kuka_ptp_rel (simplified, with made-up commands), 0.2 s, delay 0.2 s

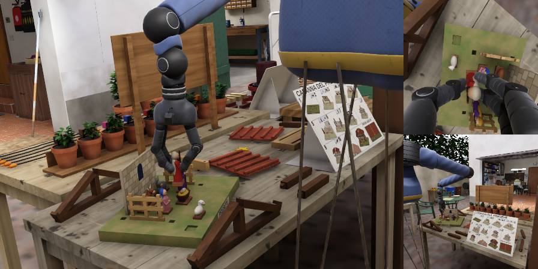R joints 81 9 -110 110 -72 -19 154, 547 120 168, 5 3 -100, 81 58 6, 8, tips 0 -17 176, 15 15 178, -15 13 178. Torso joints 912. Base. Camera -355 817 554, 73 -64 -26, -67 -73 -9

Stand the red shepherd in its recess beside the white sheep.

PTP_REL {A1 -2.39, A2 -2.39, A3 -0.95, A4 -0.46, A5 -0.43, A6 -2.35, A7 3.79}
GRIP(0.0)
